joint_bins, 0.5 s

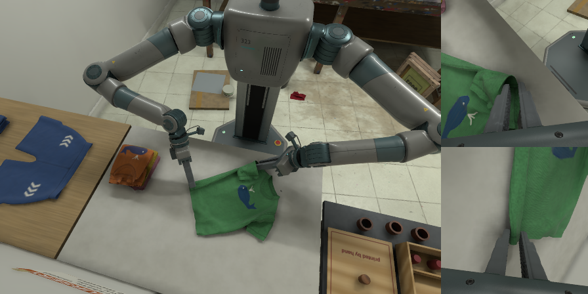R joints 72 53 -90 130 -135 63 -36, 571 -160 29, 49 30 -82, 69 43 58, 18. L joints 79 53 -101 128 -86 44 -52, 427 91 29, -11 -62 -78, -89 40 -20, 15. Torso joints 647. Base. Camera 882 56 875, -50 -15 -85, -25 97 -2

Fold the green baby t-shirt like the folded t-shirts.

131 131 130 133 132 130 128 48 131 131 130 129 133 131 125 40 128 128 128 128
